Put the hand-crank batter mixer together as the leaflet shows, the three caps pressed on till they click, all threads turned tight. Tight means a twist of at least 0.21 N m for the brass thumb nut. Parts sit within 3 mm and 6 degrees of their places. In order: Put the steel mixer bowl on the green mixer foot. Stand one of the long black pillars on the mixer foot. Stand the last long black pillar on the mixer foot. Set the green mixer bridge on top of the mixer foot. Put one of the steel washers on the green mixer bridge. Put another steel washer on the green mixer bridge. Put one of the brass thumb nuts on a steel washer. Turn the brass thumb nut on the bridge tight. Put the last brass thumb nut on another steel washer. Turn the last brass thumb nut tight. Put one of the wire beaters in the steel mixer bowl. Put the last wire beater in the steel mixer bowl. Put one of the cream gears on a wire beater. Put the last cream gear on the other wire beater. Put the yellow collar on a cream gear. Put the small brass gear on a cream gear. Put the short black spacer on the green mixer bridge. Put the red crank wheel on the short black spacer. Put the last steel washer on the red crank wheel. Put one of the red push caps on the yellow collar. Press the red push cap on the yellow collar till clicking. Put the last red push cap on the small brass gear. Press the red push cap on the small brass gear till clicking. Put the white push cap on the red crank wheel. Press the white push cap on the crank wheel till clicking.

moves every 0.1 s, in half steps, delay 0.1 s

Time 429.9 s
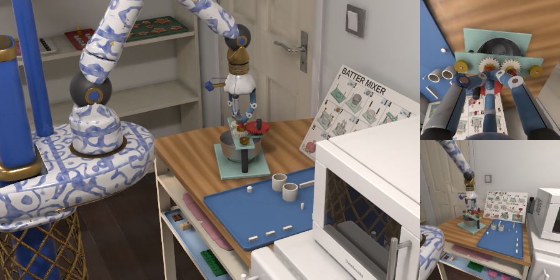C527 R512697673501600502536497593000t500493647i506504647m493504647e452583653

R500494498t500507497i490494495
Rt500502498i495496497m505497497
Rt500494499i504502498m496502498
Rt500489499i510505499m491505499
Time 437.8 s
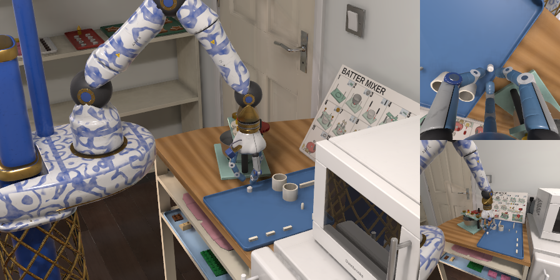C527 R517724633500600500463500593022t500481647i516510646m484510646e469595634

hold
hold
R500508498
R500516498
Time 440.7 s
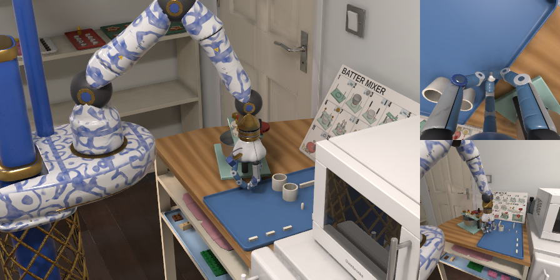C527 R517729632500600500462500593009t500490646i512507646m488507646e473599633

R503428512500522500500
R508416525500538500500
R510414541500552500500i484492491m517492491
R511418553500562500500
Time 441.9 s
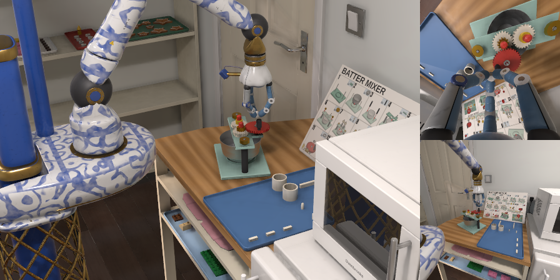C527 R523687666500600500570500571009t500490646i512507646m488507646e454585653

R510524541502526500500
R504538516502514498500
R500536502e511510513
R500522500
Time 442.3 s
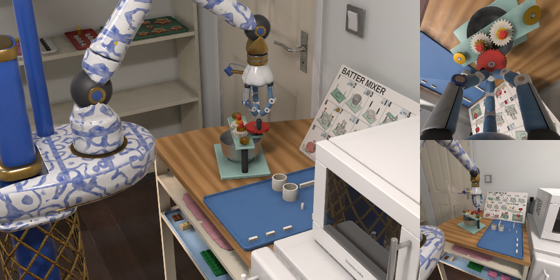C527 R525692673500600500582500558009t500490646i512507646m488507646e456588659

hold
hold
hold
R500500500
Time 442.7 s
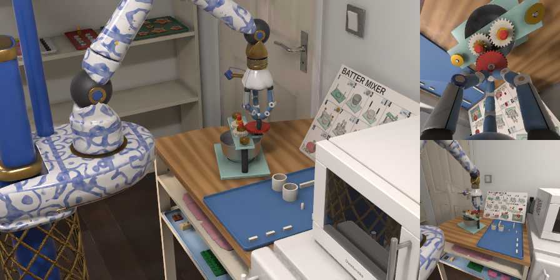C527 R525694673500600500581499558009t500490646i512507646m488507646e457588660

Ri483493491m518493490
hold
hold
R496506502500500496500
R492510503501500490500
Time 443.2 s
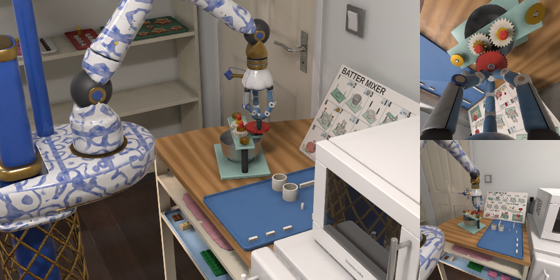C527 R525694673500600500581499558009t500490646i512507646m488508646e457588660

R492512503501500488500
R494510501501500490500
R496508502501500494500
R498506502
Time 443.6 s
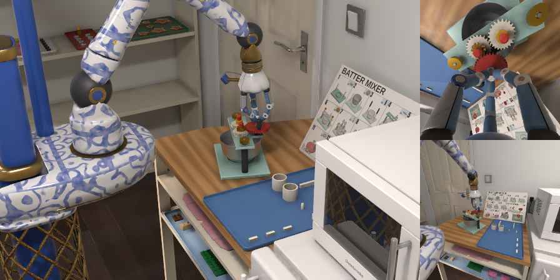C527 R524697673507600501581493558009t500490646i512507646m488508646e455587660

R500506500
hold
R500504500
R500506500
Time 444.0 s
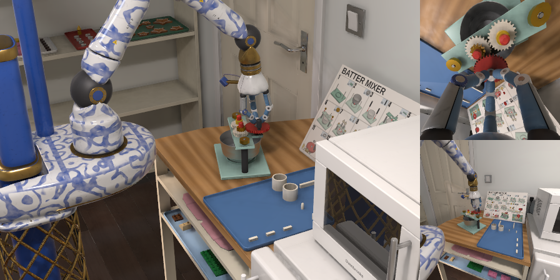C527 R524698673508600501581493558009t500490646i512507646m488508646e455587660

R500508500
R500506500
R498504500t500509495i482493490m518492489
hold
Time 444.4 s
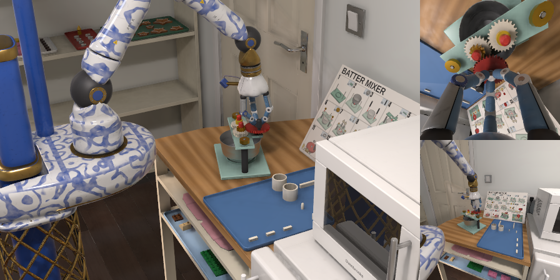C527 R524699674508600501581493558009t500490646i512507646m488508646e455587660

R500500500
hold
Rt500512493i479491487m521490486
R500500500t500520488i470486478m530485477
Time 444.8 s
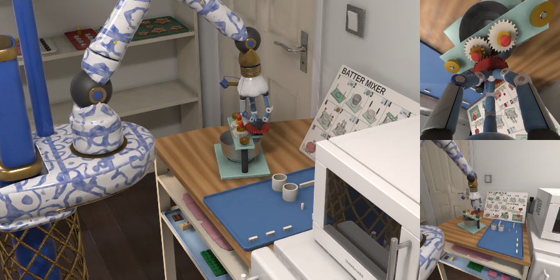C527 R524700674508600501581493558009t500490646i512508646m488508646e456587660

R500502500t500516490i475488483m525488482
Rt500505498i491496496m509496496
Rt500499500i501500500m499500500
Rt500498500i501501500m499501500
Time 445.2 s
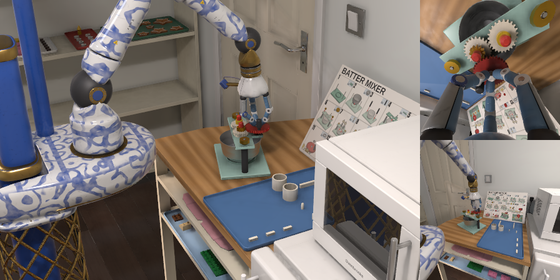C527 R524700674508600501581493558009t500490646i512508646m488508646e456588661

Rt500498500i502501500m499501500
Rt500498500i502501500m499501500
Rt500496500i503502500m497502500
hold
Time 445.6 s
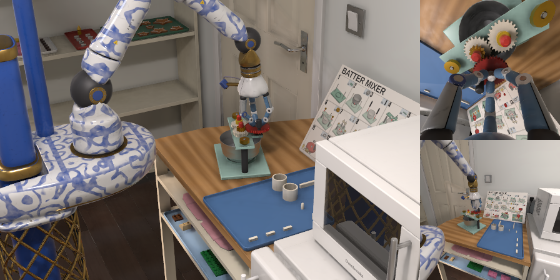C527 R524700674508600501581493558015t500487646i514509646m486509647e456588661

Rt500495500i501501500m498501500
hold
Ri500499500m500499500
R500494500500500502500t500499501
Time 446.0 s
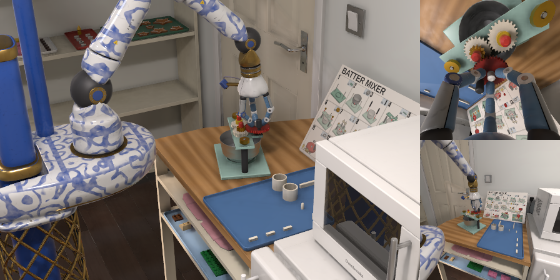C527 R524700674508600501581493558021t500482646i516510646m483510647e456588661

R502490500500500504500
R502486502501500508500t500499500
R504484502501500510500
R502486502501500508500
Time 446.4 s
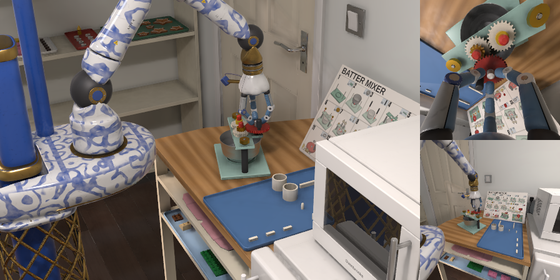C527 R524698674504600502581496558021t500481647i516509646m483509647e456588660

R502488500501500506500
hold
R500498500500500502500
R500500500
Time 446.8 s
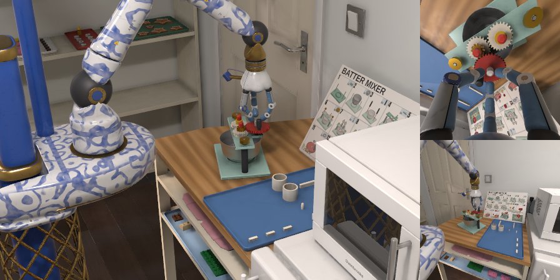C527 R524696674501600502581498558022t500481646i516509646m483509647e457588660

Rt500504500i496498500m504498500
hold
Rt500504500i496498500m504498500
Rt500504500i496498500m505497500
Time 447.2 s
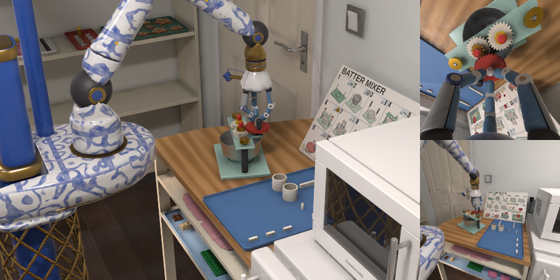C527 R524696674500600502581499558015t500484646i513508647m486508647e457588660

Rt500504500i496498500
Rt500504500i496497500m505497500
Rt500504500i496497500m505497500
Rt500504500i496497500m505497500
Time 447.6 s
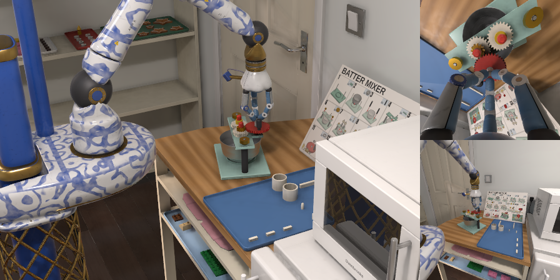C527 R524696674500600502581499558005t500489646i509505647m491505647e457588660

Rt500504501i495497500m505497500
Rt500505500
R500502500t500503498i495498497m505497497
R500506500t500505497i492496496m508496496
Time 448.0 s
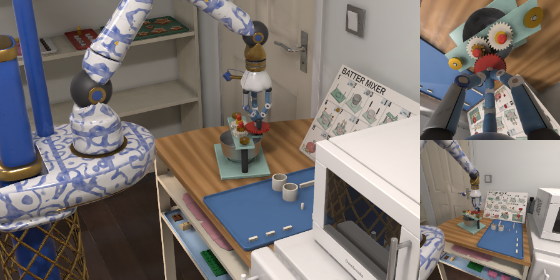C527 R524696674500600502581499558000t500492648i507504648m493504649e457588660

R500508500
R500510500t500505498m508495496
R500512502
R498516502
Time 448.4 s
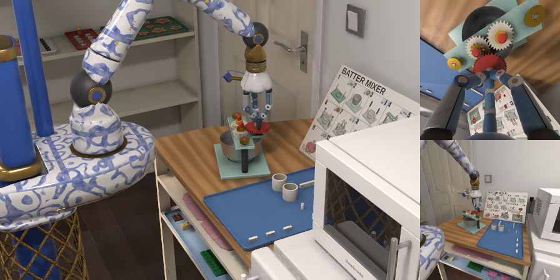C527 R525697674501600502581498558000t500492647i506503648m494503648e458589660

R498518502m508496496
R496520502i493497496
hold
Rt500508497i490496495m511495495
R496520502
Rt500508496
hold
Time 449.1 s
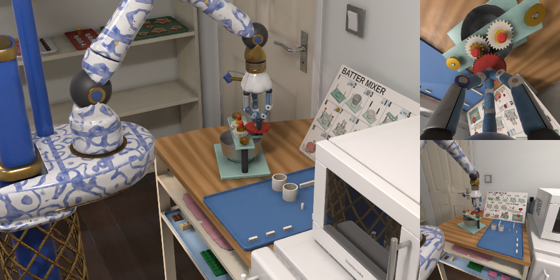C527 R525697674502600502581497558000t500492647i507502647m494502647e458589660

R496516502
R496510502
R496504502
R496500502
R498498502t500506497i492496495m509496495
R498498500t500499499i499500498m501500497
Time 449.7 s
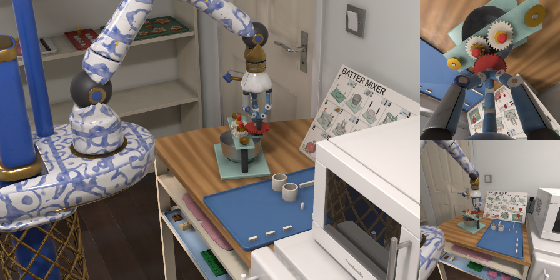C527 R524697674501600502581498558000t500492647i506503648m494503648e458589660

Rt500491499i507505499m493505498
Rt500489500i510506499m490506499
Rt500491500
hold
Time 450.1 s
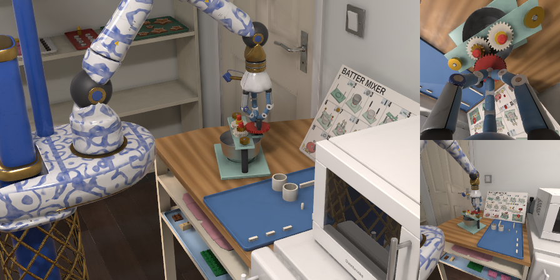C527 R524696674501600502581499558010t500485646i511506646m489506646e458589660

hold
hold
R500502500
R500506500
R500512500
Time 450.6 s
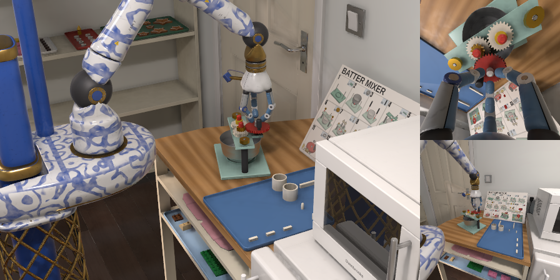C527 R524697674500600502581499558021t500481646i516509646m484509647e458589660

R500514500
R500514502
R500512502
R500508500
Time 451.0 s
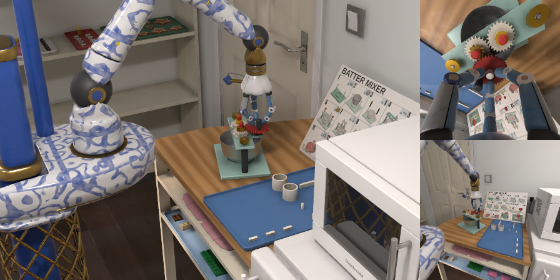C527 R524699674500600502581499558021t500481646i516509646m484509647e459590660

hold
hold
Rt500502500i498499500m503498500
Rt500505500i496498500m505497500
hold
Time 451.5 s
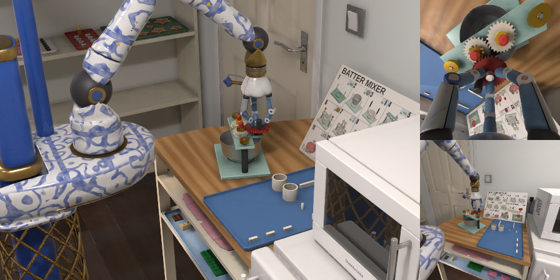C527 R524700674500600502581499558021t500481646i516509646m484509647e459590661

Rt500505500i496498500m505497500
Rt500505500i496498500m501500499
Rt500499500i496498500
Rt500502499i498499499m505497498
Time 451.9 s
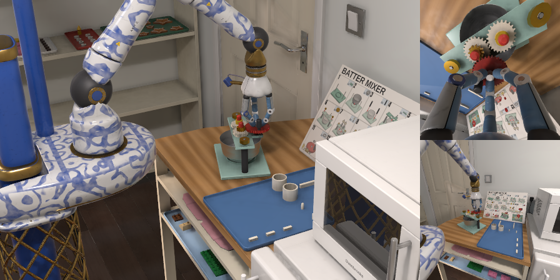C527 R524700674500600502581499558012t500487647i512507647m487508648e459590660

Rt500505497i494496496m510494495
Rt500507497
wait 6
R498496500
R498494500
hold
Rt500506497i492496496m510493495
Rt500507496i491495495m511492494
Rm512492494
hold
hold
Rt500504498i495497497m506496497
Rt500501500i499500500m500500499
Rt500499500i501501500m499501500
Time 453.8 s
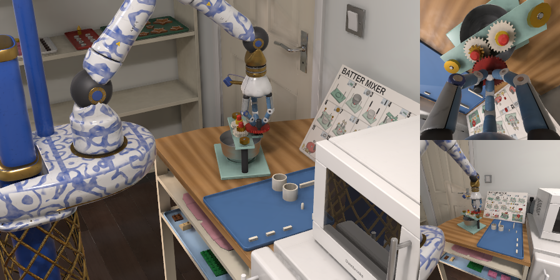C527 R524700674501600502581499558010t500487646i511507646m488507648e459590660

R500496500t500498500i502501500m499501500
Rt500498500m499501500
Rt500497500i503501500m498501500
Ri503502500m497501499
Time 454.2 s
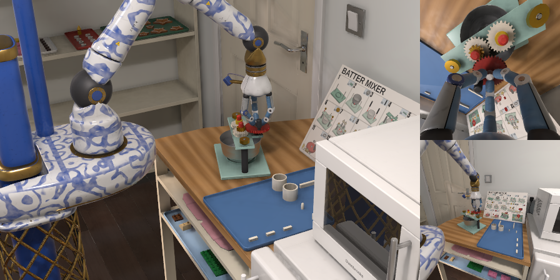C527 R524699674501600502581498558015t500485646i513508646m486508648e459590660

Rt500498500m497501499
Rt500498500i502501500m499501499
hold
hold
hold
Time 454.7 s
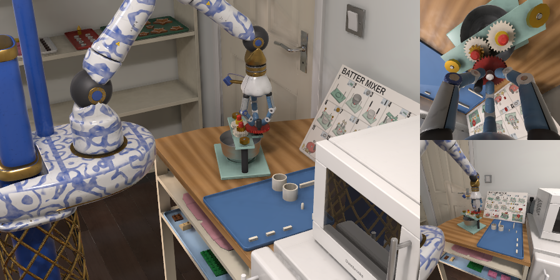C527 R524699674500600502581499558021t500481647i516510646m484510647e459590660

R500488500
R500474500
R498456500
R498442500
R488426497
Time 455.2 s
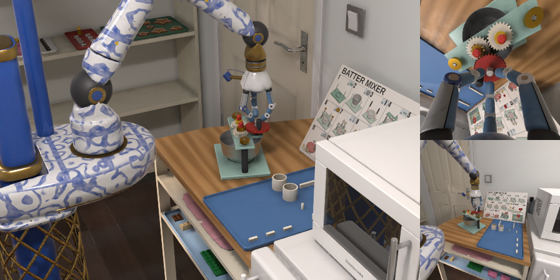C527 R524695674501600502581498558022t500481647i516510646m484510647e457588660

R475418492t500497500i503501500m498501500
R447428483t500491500i508504500m493504500
R426444477t500486500i512507500m488507500
R412462475t500484500i514508500m485508500
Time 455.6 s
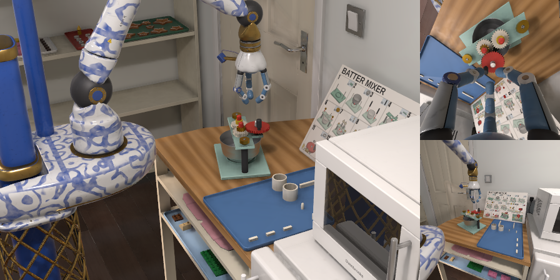C527 R519679672501600502581498558027t500478647i519511646m482511647e447581655

R410474475m489506500
R420484476
R434490480
R449494485
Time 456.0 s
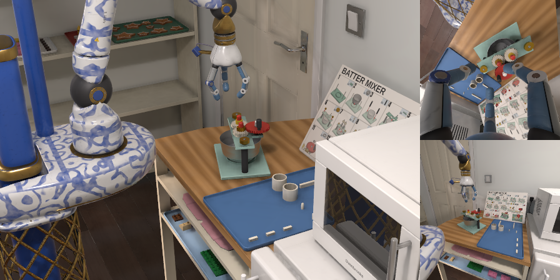C527 R501673667502600502581497558058t500462647i532518647m468518647e430574647

R465496491
R480496496
hold
hold
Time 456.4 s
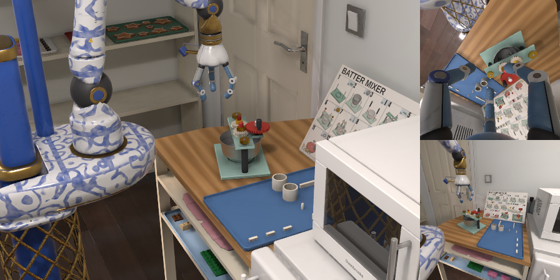C527 R493672665501600502581498558059t500462647i532519647m467519647e423573644

hold
hold
hold
hold
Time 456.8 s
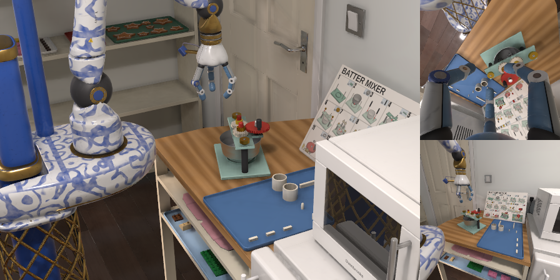C527 R493672665500600502581499558059t500462647i533519647m467519647e423573644

hold
hold
hold
hold
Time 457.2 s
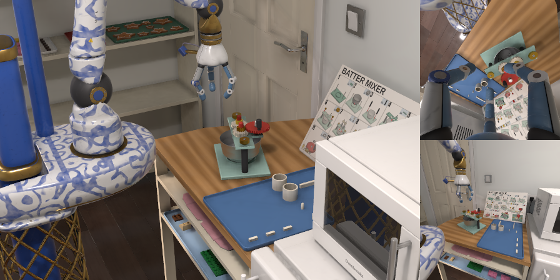C527 R493672665500600502581499558059t500462647i533519647m467519647e423573644

hold
hold
hold
hold
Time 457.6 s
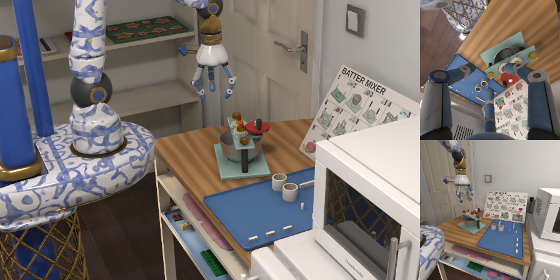C527 R493672665500600502581499558059t500462647i533519647m467519647e423573644

done
